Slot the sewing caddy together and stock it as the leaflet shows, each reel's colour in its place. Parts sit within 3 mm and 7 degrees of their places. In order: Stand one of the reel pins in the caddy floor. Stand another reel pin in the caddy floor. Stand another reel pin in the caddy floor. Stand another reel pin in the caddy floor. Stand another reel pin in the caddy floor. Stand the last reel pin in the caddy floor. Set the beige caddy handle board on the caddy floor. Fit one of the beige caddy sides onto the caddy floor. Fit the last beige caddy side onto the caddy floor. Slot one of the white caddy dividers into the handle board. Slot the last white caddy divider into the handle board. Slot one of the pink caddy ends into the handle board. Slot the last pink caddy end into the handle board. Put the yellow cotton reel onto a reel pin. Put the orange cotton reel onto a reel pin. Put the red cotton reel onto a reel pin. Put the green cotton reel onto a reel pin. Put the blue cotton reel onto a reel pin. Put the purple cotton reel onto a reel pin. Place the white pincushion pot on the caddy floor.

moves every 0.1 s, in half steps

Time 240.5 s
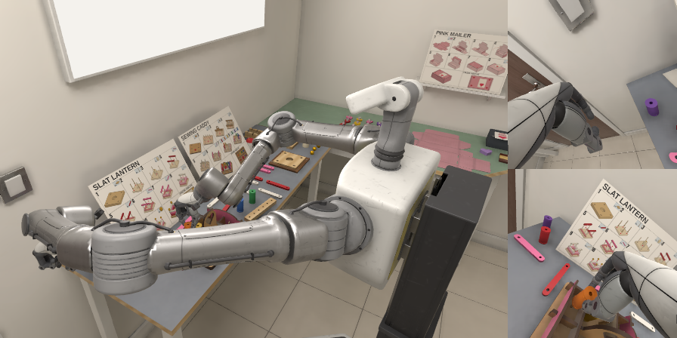C532 R446703481501600498413501550013t515529634i517568635m507549567r489540567e532632531 L370689418500600501597500478007t517466623i518433624m507453580r489457571e451607352

R502508499
R502502499
hold
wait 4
R505496503
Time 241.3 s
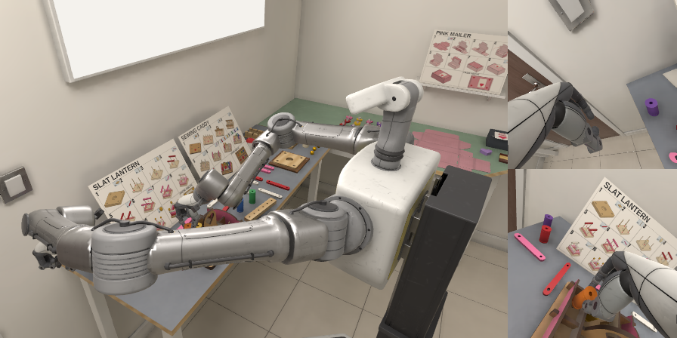C532 R446704481500600498413501550013t515529634i517568635m507549567r489540567e531633531 L370689418500600501597500478007t517466623i518433624m507453580r489457571e451607352

hold
hold
hold
hold
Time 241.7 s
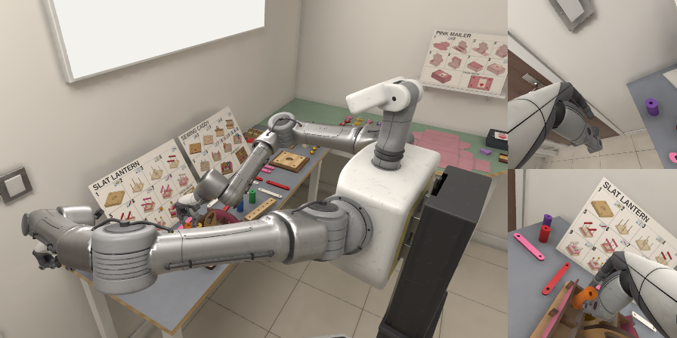C532 R446703482500600498413501550013t515529634i517568635m507549567r489540567e532633531 L370689418500600501597500478007t517466623i518433624m507453580r489457571e451607352

hold
R502508501
R502520501
R504530501e494518490
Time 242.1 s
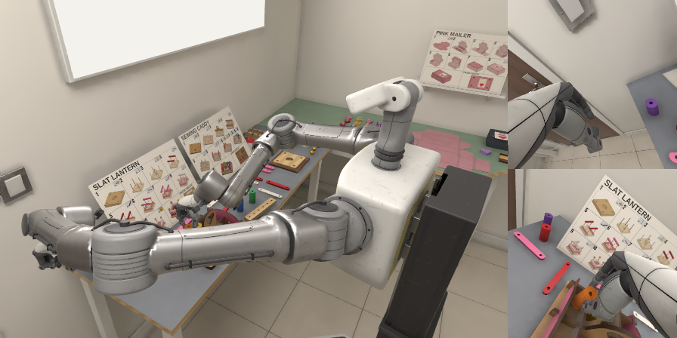C532 R446706481501600498413501550013t515529634i517568635m507549567r489540567e532634531 L370689418500600501597500478007t517466623i518433624m507453580r489457571e451607352

R504536501e496520491
R502532501
R504522501
R504510501
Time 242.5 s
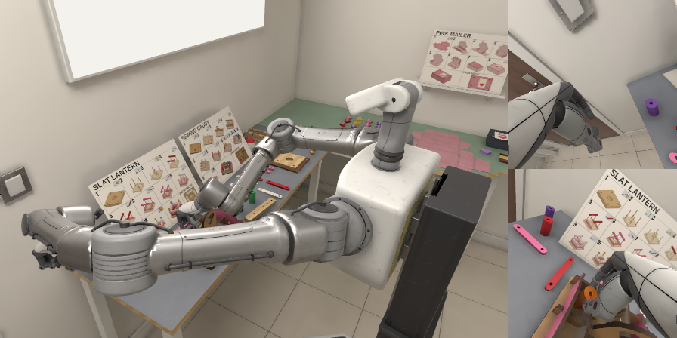C532 R446713482501600498413501550013t515529634i517568635m507549567r489540567e532638530 L370689418500600501597500478007t517466623i518433624m507453580r489457571e451607352

hold
hold
Rt505524492i504475490r500498502
Rt501508498i501491497r500499501
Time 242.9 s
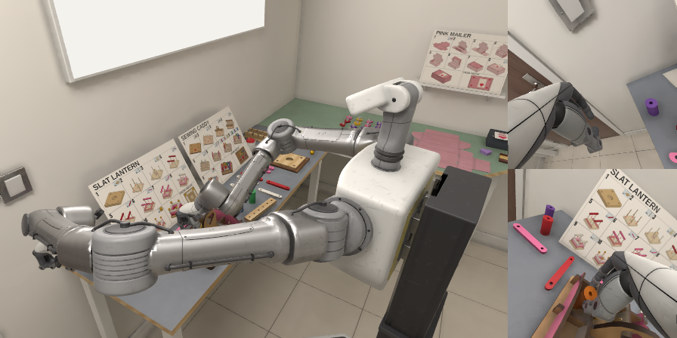C532 R446713482500600498413501550013t515529634i518568636m507549567r489539568e532638530 L370689418500600501597500478007t517466623i518433624m507453580r489457571e451607352

Rt500499500i499500500r500501499
Ri499501500
hold
Rt500500499i500501500
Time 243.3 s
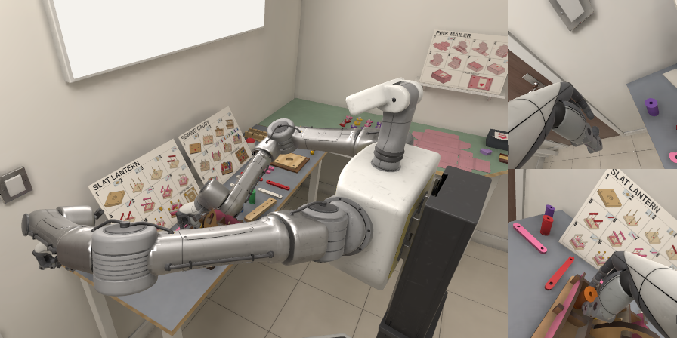C532 R446713482500600498413501550016t515527634i517570636m507549567r489541566e532638530 L370689418500600501597500478007t517466623i518433624m507453580r489457571e451607352

Rt500498500i500502500
Rt499494500i500507500m500499504r500501502
Ri500508499m500498507r500502503
Rt499497500m500498508r500502504
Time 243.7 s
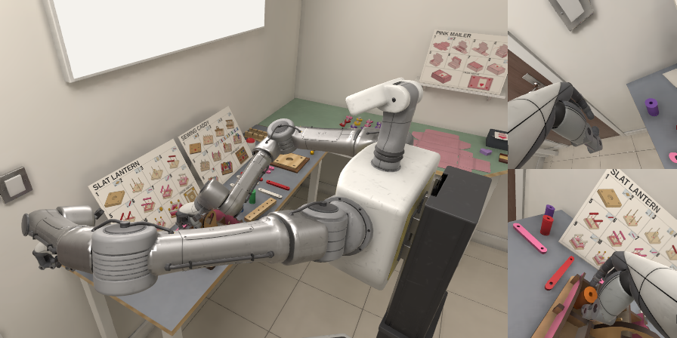C532 R446713482500600498413501550024t514522634i517578635m507547573r489542569e532638530 L370689418500600501597500478007t517466623i518433624m507453580r489457571e451607352

Rt500500501i499502500m500500507
Rt500501500m500500505
Rt500501500r500501501
Rm500500502
hold
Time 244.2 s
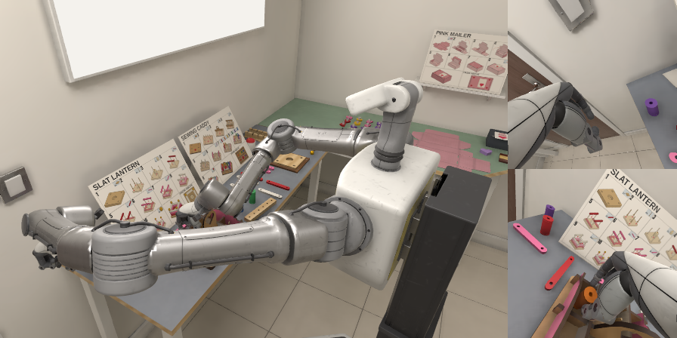C532 R446713482500600498413501550024t514523634i516579636m507547579r489543571e532638530 L370689418500600501597500478007t517466623i518433624m507453580r489457571e451607352

hold
Lt500501500i500498501
Lt498508506i498489508
Lt495524512i497472512
Lt493537510i498466509
Lt494533503i500473502
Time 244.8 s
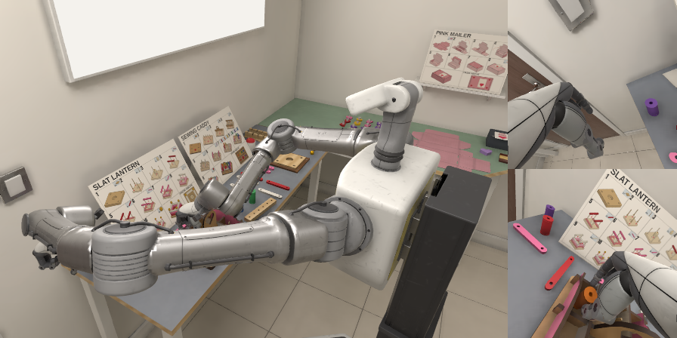C532 R446713482500600498413501550024t514523634i516579636m507547580r489544571e532638530 L370689418500600501597500478045t512489635i515404637m507453580r489457571e451607352

Li501484497
Lt499509498i501493498
hold
hold
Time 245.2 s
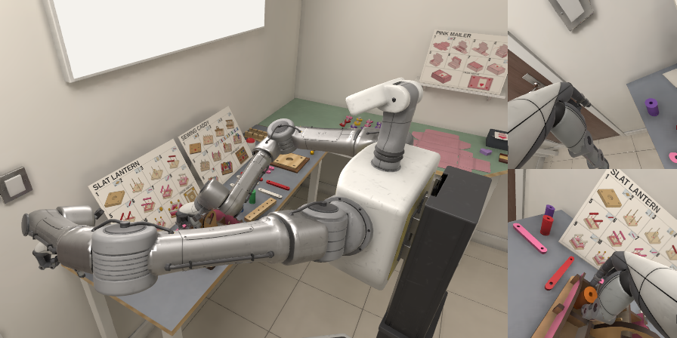C532 R446713482500600498413501550024t514523634i516579636m507547580r489544571e532638530 L370689418500600501597500478072t509510633i516391635m507453580r489457571e451607352

R504474501 L515504523500504500500t501494500i500502500
R504446501 L529510547500510500500t502490501i500506501
R507426506e499452510 L540518568500516500500t502489501i500508500
R513416512e502442515 L545522580499518502500t502490500i500505498
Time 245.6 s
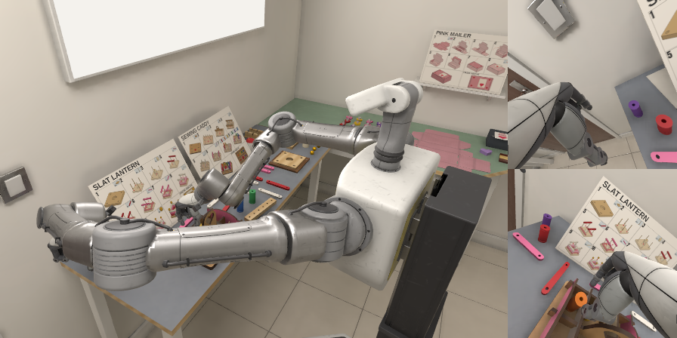C532 R446704482500600498413501550024t514523634i516579636m507547580r489544571e532632532 L375691427500600501596500471059t510500634i516399637m507453580r489457571e449608355

R530418529 L552528586500520500500t502490500i500503498
R545426549 L550528586500520500500t502490500i500504499
R557442565 L550532586500520500500t502490500i500507500
R564454571501500498500e556466562 L547536579500518500500t502490500i500510500e486518554
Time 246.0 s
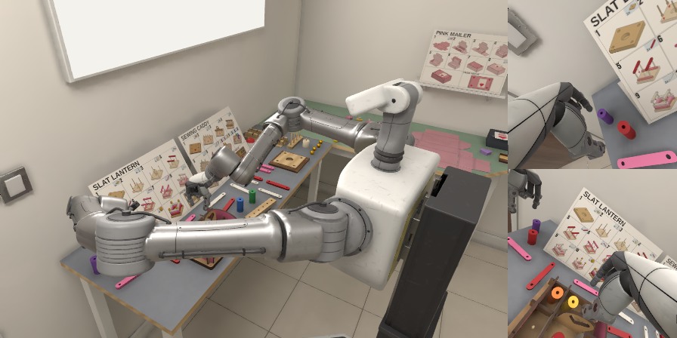C532 R456687493500600498413501550024t514523634i516579636m507547580r489544571e540622543 L386700448500600500590500456040t513486634i517407635m507453580r489457571e446612364

R567466574e563470560 L536536559500516500500t501497500i500510500
R569472576e572478563 L523530537500512500500t500498500i499505500
R571480577e576484557 L512518516t500499500i500505500
R571486577e581486555 Lt500499500i500504500
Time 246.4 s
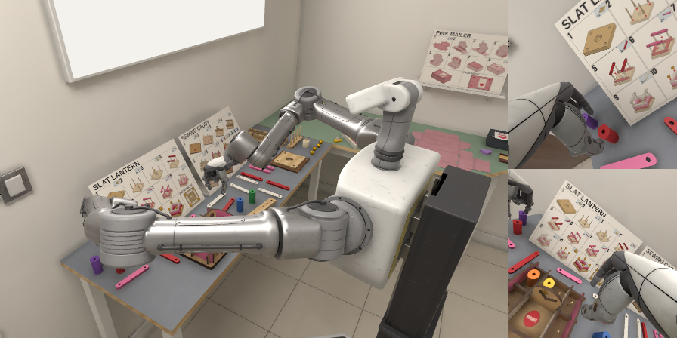C532 R471682509500600499413501550024t514523634i516579636m507547580r489544571e556616557 L390706455500600500586500449032t513482634i516416635m507453580r489457571e444614371

R572490579e584488549 Lt500499500
R572494579502502499500e589494548 Lt500501500i500501500
R572498579e592496543 L504498501t500494499i500507499m500500499r500500499
R570506579e594496537 Lt500499500i500501500m500501500r500500501
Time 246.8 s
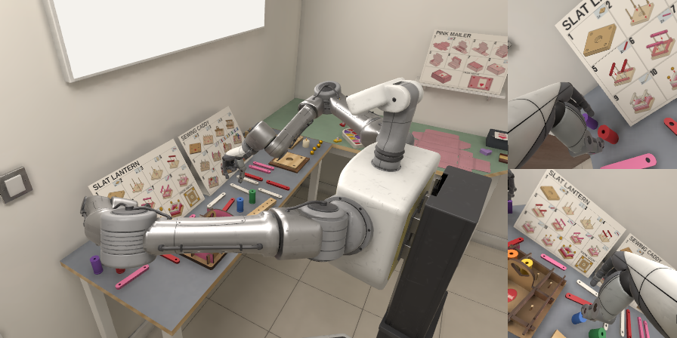C532 R484681525500600500414500551024t514523634i516579636m507547580r489544571e576614567 L390705455500600500586500450029t513481634i516419635m507453580r489457571e444615371

R567516576e589502530 Lt500499500i500501500m500500501r500500501
R563524568500500500500e585508525 Li500497500m500500501
R547532550
R529532531 Li500499500
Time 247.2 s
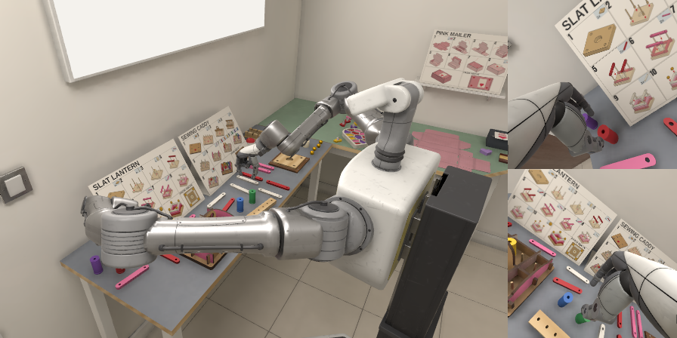C532 R497687539500600500414500550024t514523634i516579636m507547580r489544571e594616572 L391705455500600500586500450028t514480634i516419635m507453580r489457572e444615371

R513520512
hold
R501500498
hold
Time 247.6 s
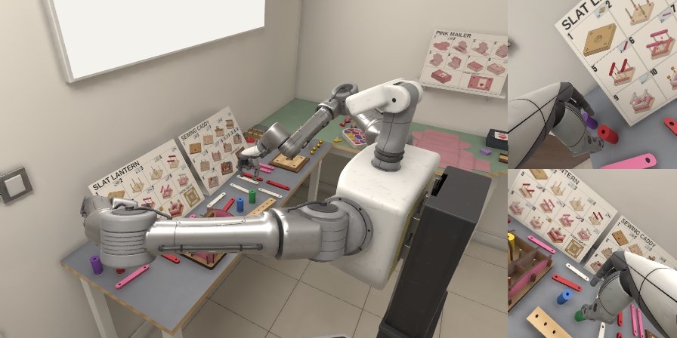C532 R498689540500600500414500551024t514523634i516579636m507547580r489544571e596618573 L390705455500600500586500450028t514480634i516419635m507453580r489457572e444615371

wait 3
L504496501
hold
hold
L502498499
hold
L502506499
